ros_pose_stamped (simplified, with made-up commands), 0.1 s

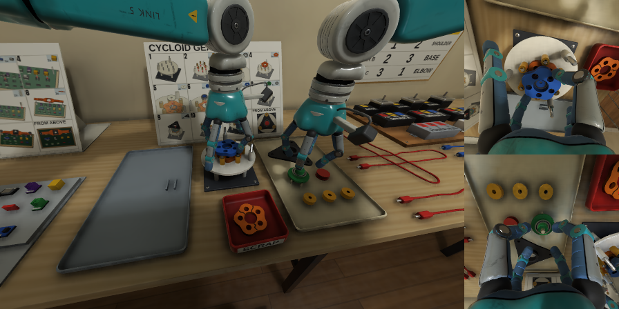R 392 -216 73, 0 0 -100, 71 70 0, 48, tips 0 -31 123, 31 0 123, 0 31 123, -30 0 123. L 455 -56 80, 0 0 -100, -58 -82 0, 51, tips 0 30 122, 82 0 119, 0 -35 123, -80 0 120. Base. Head -10 38. Camera 161 -15 285, 78 -14 -62, -18 -98 0
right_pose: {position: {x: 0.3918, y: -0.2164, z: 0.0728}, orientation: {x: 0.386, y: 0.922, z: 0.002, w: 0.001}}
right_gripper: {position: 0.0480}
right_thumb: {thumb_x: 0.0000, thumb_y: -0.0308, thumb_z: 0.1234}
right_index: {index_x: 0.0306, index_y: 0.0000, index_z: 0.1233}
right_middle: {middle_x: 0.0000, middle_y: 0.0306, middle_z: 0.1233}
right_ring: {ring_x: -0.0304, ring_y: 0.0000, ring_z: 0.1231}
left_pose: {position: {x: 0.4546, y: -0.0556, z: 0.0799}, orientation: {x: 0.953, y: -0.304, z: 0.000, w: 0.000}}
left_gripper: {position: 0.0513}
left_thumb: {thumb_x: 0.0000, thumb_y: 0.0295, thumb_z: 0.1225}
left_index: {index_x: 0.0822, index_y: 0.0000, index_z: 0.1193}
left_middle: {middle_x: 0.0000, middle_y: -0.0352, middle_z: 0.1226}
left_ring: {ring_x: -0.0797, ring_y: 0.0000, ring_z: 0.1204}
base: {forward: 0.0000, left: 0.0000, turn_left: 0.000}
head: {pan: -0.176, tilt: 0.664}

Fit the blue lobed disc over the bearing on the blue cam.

right_pose: {position: {x: 0.3922, y: -0.2164, z: 0.0726}, orientation: {x: 0.386, y: 0.922, z: 0.002, w: 0.000}}
right_index: {index_x: 0.0312, index_y: 0.0000, index_z: 0.1230}
right_middle: {middle_x: 0.0000, middle_y: 0.0312, middle_z: 0.1229}
right_ring: {ring_x: -0.0306, ring_y: 0.0000, ring_z: 0.1228}
left_pose: {position: {x: 0.4548, y: -0.0534, z: 0.0784}, orientation: {x: 0.954, y: -0.300, z: -0.001, w: -0.004}}
left_gripper: {position: 0.0365}
left_thumb: {thumb_x: 0.0000, thumb_y: 0.0078, thumb_z: 0.1131}
left_index: {index_x: 0.0854, index_y: 0.0000, index_z: 0.1169}
left_middle: {middle_x: 0.0000, middle_y: -0.0017, middle_z: 0.1082}
left_ring: {ring_x: -0.0794, ring_y: 0.0000, ring_z: 0.1206}
